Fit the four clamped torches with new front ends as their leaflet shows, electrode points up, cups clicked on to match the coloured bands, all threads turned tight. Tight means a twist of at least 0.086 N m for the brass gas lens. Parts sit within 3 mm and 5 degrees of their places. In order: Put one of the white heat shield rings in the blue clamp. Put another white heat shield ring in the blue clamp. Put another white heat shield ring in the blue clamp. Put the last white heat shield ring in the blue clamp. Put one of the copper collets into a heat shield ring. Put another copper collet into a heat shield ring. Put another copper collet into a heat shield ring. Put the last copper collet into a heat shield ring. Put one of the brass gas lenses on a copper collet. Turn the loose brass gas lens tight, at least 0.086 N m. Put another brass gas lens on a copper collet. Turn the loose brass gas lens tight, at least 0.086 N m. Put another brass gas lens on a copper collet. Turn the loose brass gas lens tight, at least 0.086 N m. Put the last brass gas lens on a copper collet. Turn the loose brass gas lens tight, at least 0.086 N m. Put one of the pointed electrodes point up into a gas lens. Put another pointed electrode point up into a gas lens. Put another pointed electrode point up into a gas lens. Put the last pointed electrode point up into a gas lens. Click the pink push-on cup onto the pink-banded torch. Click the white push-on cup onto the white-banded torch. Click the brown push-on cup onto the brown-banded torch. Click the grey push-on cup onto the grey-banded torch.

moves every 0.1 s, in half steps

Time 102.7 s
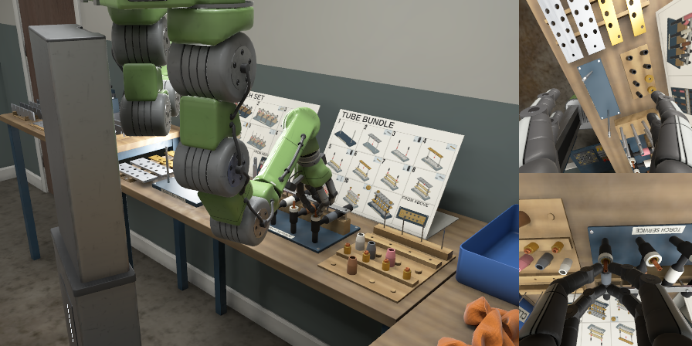C521 R543646564524594526429499570008t518489647i518512647m482510646r482493647e495617485 L439619666500600500592500540126t518574647i518426647m482426647r482574647e438581592

Rt500495500i500505500m500506500r500491500
Rm500506500
hold
Ri500501500
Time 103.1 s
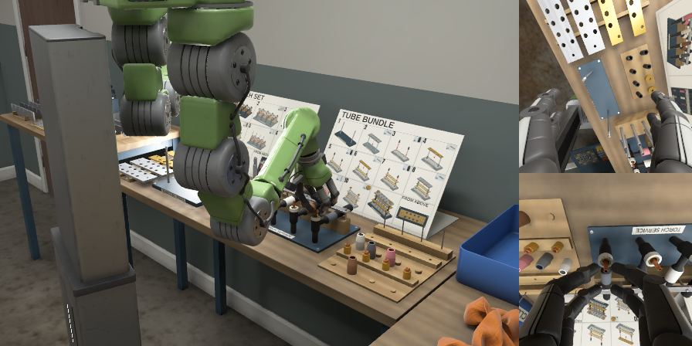C521 R543646564524594526429499570016t518484647i518516647m482515646r482486647e495617485 L439619666500600500592500540126t518574647i518426647m482426647r482574647e438581592

hold
hold
R499486497t500495500i500505500m500505500r500494500
R499466497t500494500m500506500
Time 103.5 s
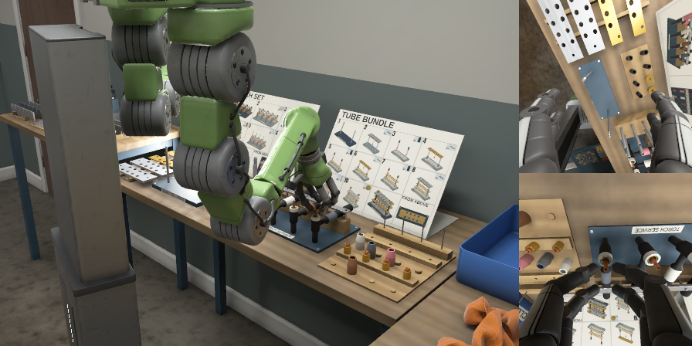C521 R543644564524594526429499570022t518481647i518519647m482518646r482481647e495617485 L439619666500600500592500540126t518574647i518426647m482426647r482574647e438581592

R507448492500494500500
R517444482496486502500
R526456476491466507500
R525480478485438510500
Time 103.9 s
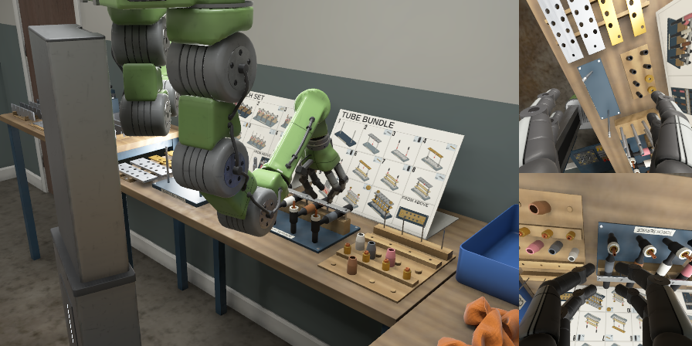C521 R546635561517595526418499557028t518478647i518522647m482522646r482478647e498614488 L439619666500600500592500540126t518574647i518426647m482426647r482574647e438581592

R524500479480418509500
R527510474477410507500
R526514471475408504500
R519516472475408499500
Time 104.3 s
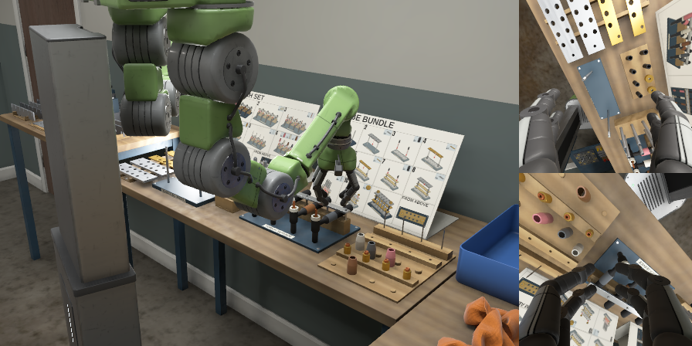C521 R550637557500599516400499506028t518478647i518522647m482522646r482478647e506606492 L439619666500600500592500540126t518574647i518426647m482426647r482574647e438581592

R514520473477412496500
R515526471479418492500
R517542471483440493500
R521560473491470495500
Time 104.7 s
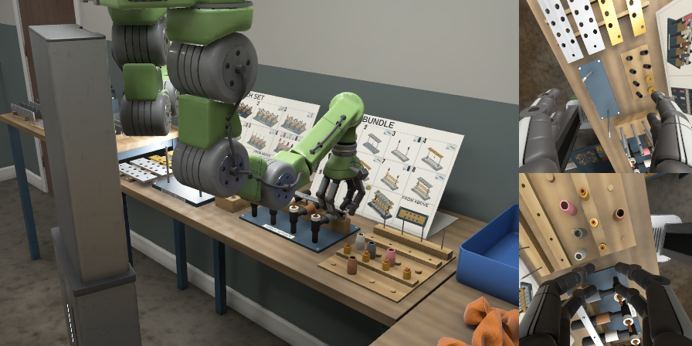C521 R554645551499600500413499450028t518478647i518522647m482522646r482478647e507602494 L439619666500600500592500540126t518574647i518426647m482426647r482574647e438581592

R519566479
R513558487
R504540493
R499522497
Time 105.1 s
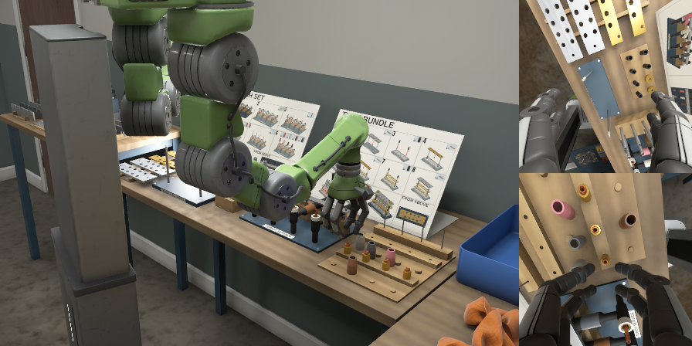C521 R557656549500600499414499449028t518478647i518522647m482522646r482478647e507607492 L439619666500600500592500540126t518574647i518426647m482426647r482574647e438581592

hold
R498502496
hold
hold
hold
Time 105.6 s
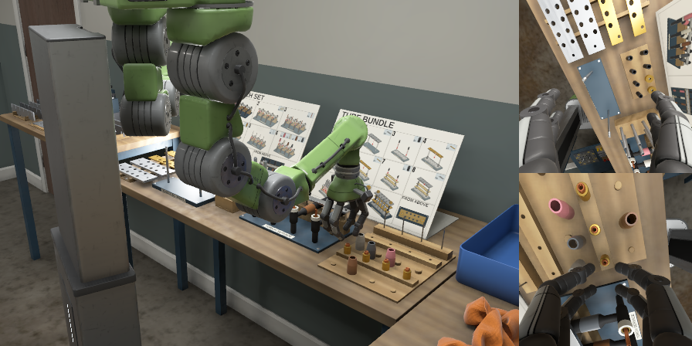C521 R557656548500600499414500450028t518478647i518522647m482522646r482478647e506607491 L439619666500600500592500540126t518574647i518426647m482426647r482574647e438581592

hold
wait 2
R498512499
R500528500
R499534497
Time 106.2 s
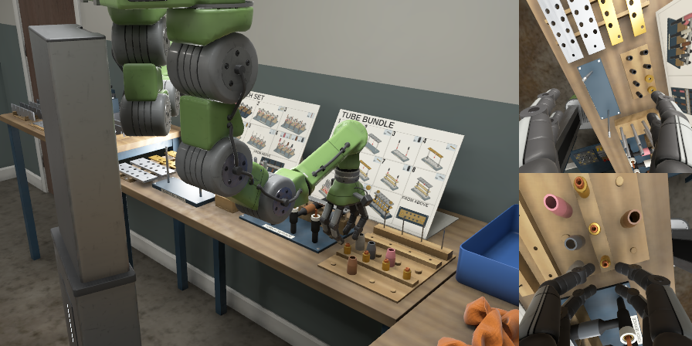C521 R557660549500600499414500449028t518478647i518522647m482522646r482478647e506608491 L439619666500600500592500540126t518574647i518426647m482426647r482574647e438581592

R499530497
R499524497
R499520497
R499512497
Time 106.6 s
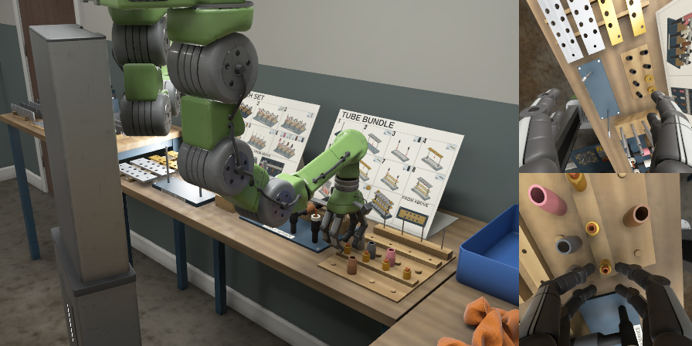C521 R557665549500600499414500450028t518478647i518522647m482522646r482478647e506610491 L439619666500600500592500540126t518574647i518426647m482426647r482574647e438581592

hold
hold
Rt500503500i500496500m500498500r500503500
Rt500509500i500494500m500492500r500509500
Rt500511500m500489500r500510500
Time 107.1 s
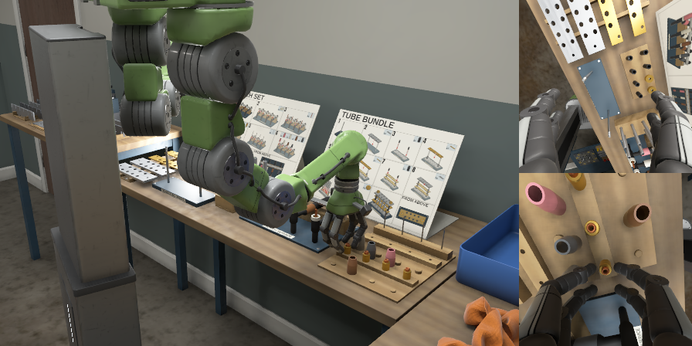C521 R557665549500600499414500450022t518481647i518519647m482520646r482481647e506610491 L439619666500600500592500540126t518574647i518426647m482426647r482574647e438581592

Rt500506500i500494500m500495500r500505500
Rt500500499i500499500m500495500r500504500
Rt500504498i500494498m500497499r500504498
Rt500508497i500490496m500493497r500509497
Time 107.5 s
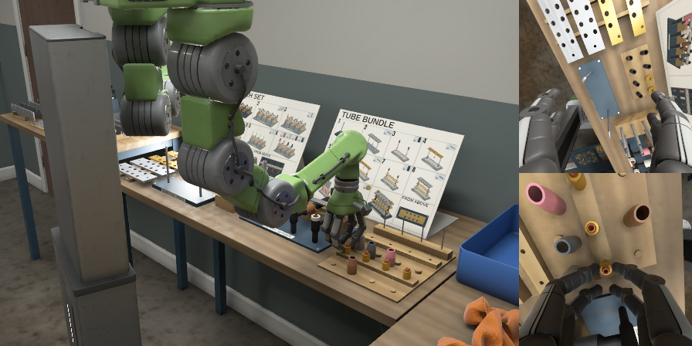C521 R557665549500600499414500450015t518485647i518517647m482512646r482488646e506610491 L439619666500600500592500540126t518574647i518426647m482426647r482574647e438581592

Rt500512496i500485494m500489495r500512495
Rt500510496
Rt500510496i500485494
hold
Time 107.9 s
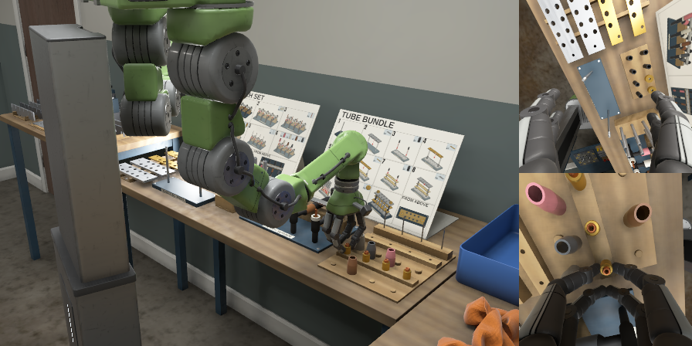C521 R557665549500600499414500450013t518487646i518516647m482507644r482494644e506610491 L439619666500600500592500540126t518574647i518426647m482426647r482574647e438581592

hold
R499478497
R499460497
R499446497502500501500
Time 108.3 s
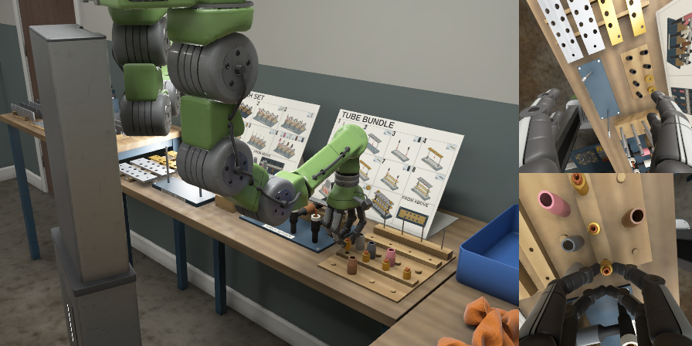C521 R557660549500600500414500450013t518487646i518516647m482507644r482494644e506609491 L439619666500600500592500540126t518574647i518426647m482426647r482574647e438581592

R499444497
R498440499
R493440503
R487436511
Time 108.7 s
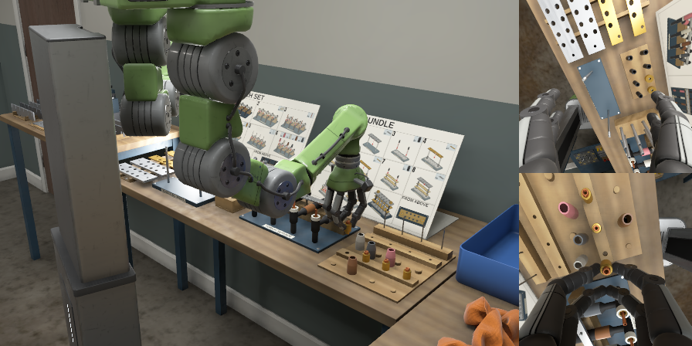C521 R556648549500600500414500450013t518487646i518516647m482507644r482494644e507605492 L439619666500600500592500540126t518574647i518426647m482426647r482574647e438581592

R477434519500496500500
R464444530500478500500
R455460534500456500500
R455478529500428500500
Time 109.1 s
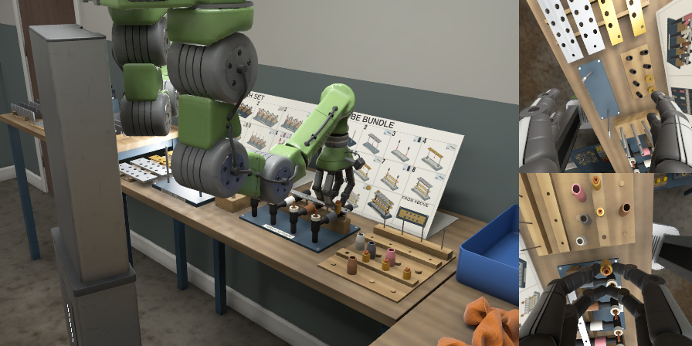C521 R550639555500600500422500437013t518487646i518516647m482507644r482494644e506599495 L439619666500600500592500540126t518574647i518426647m482426647r482574647e438581592

R456488523500410500500
R450494526500402500500
R442496535500400500500
R437498544500398500500
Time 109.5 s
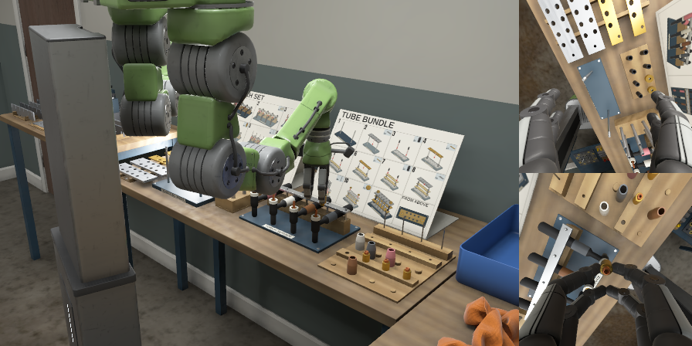C521 R538637562500600500487500401013t518487646i518516647m482507644r482494644e502595497 L439619666500600500592500540126t518574647i518426647m482426647r482574647e438581592

R436496548500398500500
R438494549502400501500
R441496549502400501500
R445496549502400501500
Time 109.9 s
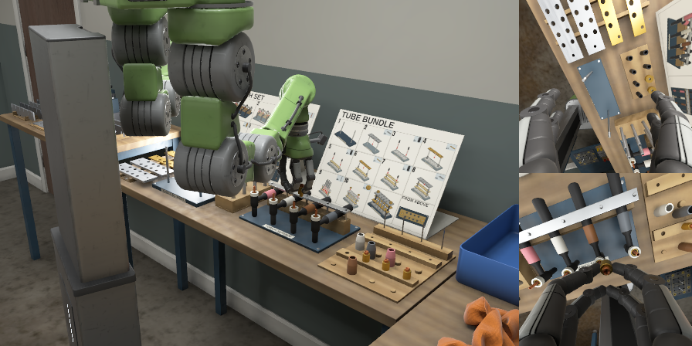C521 R525637573500600500556500417013t518487646i518516647m482507644r482494644e499591502 L439620666500600500592500540126t518574647i518426647m482426647r482574647e438581592

R447496550500398500500
R448494553502398501500
R448496555502400501500
R451496559502400501500
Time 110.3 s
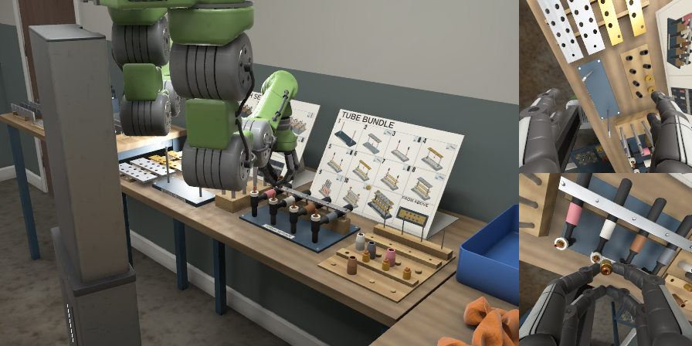C521 R515637585500600499597500474013t518487646i518516647m482507644r482494644e496586510 L439619666500600500592500540126t518574647i518426647m482426647r482574647e438581592

R453496560502400501500
R458494559502400501500
R464496553503404499500
R473506538503434499500
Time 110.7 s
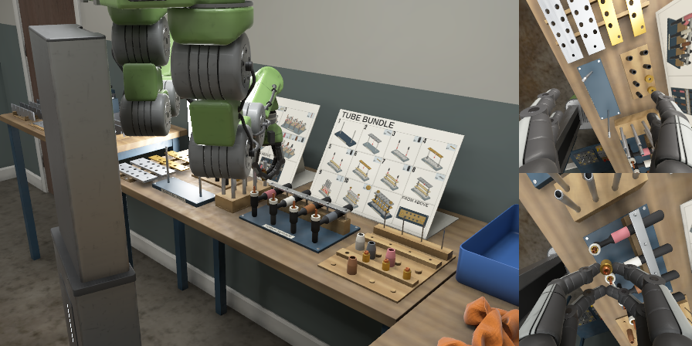C521 R507636597500600499591500541013t518487646i518516647m482507644r482494644e494580520 L439620666500600500592500540126t518574647i518426647m482426647r482574647e438581592

R481516521502470501500
R488514509502492501500
R495508501
hold
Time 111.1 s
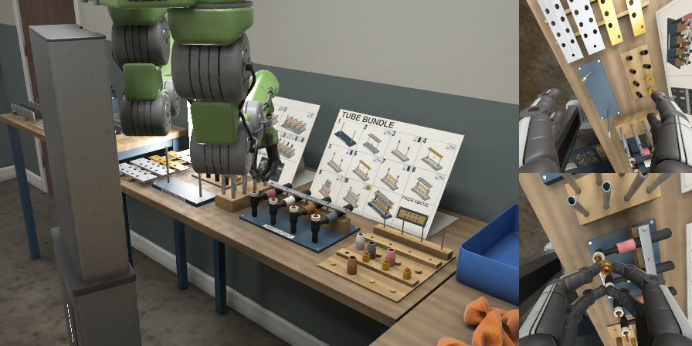C521 R505639600500600500588500548013t518487646i518516647m482507644r482494644e493579523 L439619666500600500592500540126t518574647i518426647m482426647r482574647e438581592

R499500497
hold
hold
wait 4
R487502487
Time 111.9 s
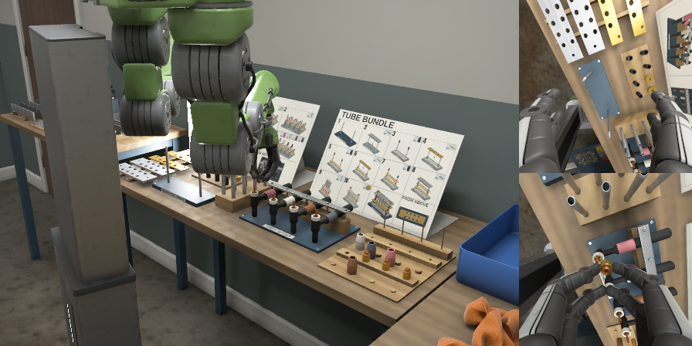C521 R505639600500600500588500548013t518487646i518516647m482507644r482494644e493580523 L439619666500600500592500540126t518574647i518426647m482426647r482574647e438581592

R476508481
R480514483
R489514491
R498518496
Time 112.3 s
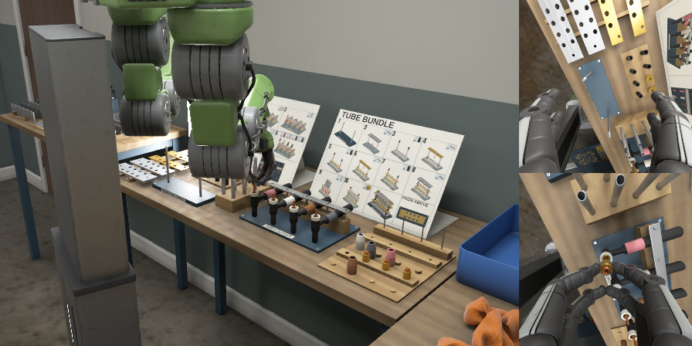C521 R501642597500600500588500548013t518487646i518516647m482507644r482494644e492582520 L439619666500600500592500540126t518574647i518426647m482426647r482574647e438581592

R500522500
R501524498
R499522497
R499512495
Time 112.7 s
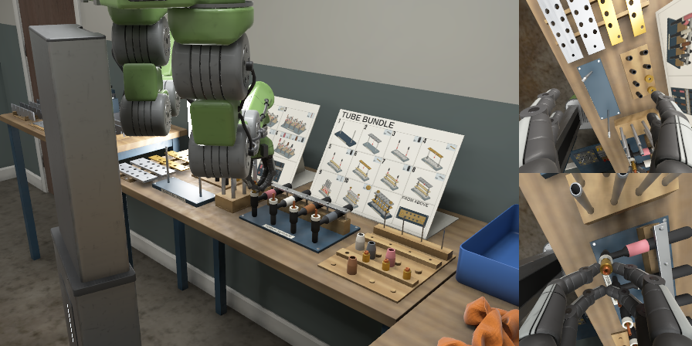C521 R501647598500600500588500548013t518487646i518516647m482507644r482494644e492584521 L439620666500600500592500540126t518574647i518426647m482426647r482574647e438581592

R499504495
hold
R499500497
hold
hold
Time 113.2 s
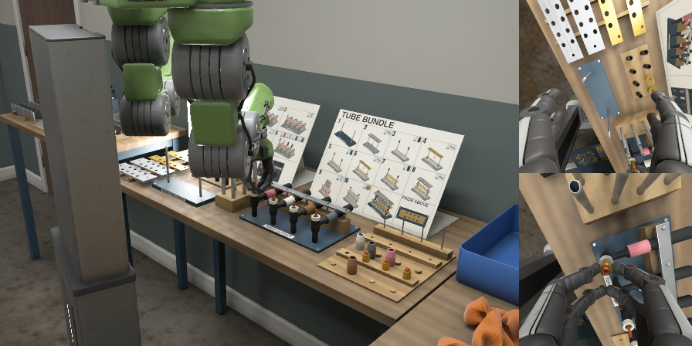C521 R501647598500600500588500548012t518487646i518516647m482507644r482494644e492584521 L439619666500600500592500540126t518574647i518426647m482426647r482574647e438581592

R492500493500546500500t500514495i500479491m500488495r500512494
R485500494500596500500t500516493i500476489m500486493r500514492
R480500495500620500500i500475489m500485493r500515492e492508502
R481500500500622500500i500476489m500486493
